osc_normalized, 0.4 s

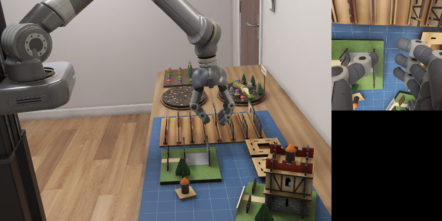R 614 -52 132, 7 -1 -100, 99 -15 8, 28, tips 0 -27 176, 30 24 178, 0 25 178, -30 25 178. Base. Camera 357 -1173 624, 8 92 -37, 99 -12 -8

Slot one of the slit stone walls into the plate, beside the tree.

[0.501, 0.273, -0.008, -0.003, 0.012, 0.012, 0.62, 0.000, 0.000, 0.000, 0.000, 0.000, 0.000, 0.000, 0.000, 0.000, 0.000, 0.000, 0.000, 0.000, 0.000, 0.000]
